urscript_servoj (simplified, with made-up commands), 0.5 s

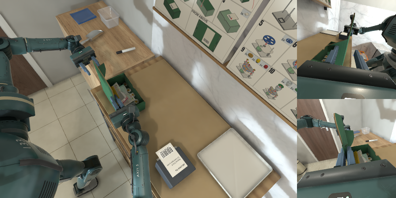R joints 62 13 -71 91 -57 31 -60, 407 202 179, -14 99 -7, 99 14 2, 6. L joints 55 97 -76 88 3 82 -113, 370 401 174, 27 -96 -8, -96 -27 -5, 49. Torso joints 357. Base. Camera 365 -211 815, 23 47 -85, 91 -41 2
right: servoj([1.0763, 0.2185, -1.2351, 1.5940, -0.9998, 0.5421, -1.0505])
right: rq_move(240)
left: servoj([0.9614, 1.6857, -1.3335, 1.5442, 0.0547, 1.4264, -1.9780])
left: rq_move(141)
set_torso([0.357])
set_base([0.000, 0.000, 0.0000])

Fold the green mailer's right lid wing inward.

right: servoj([1.0708, 0.2080, -1.2247, 1.5810, -0.9850, 0.5732, -1.0703])
right: rq_move(255)
left: servoj([0.9702, 1.6397, -1.2958, 1.6161, 0.0125, 1.3682, -1.9250])
left: rq_move(179)
set_base([0.000, 0.000, -0.0004])
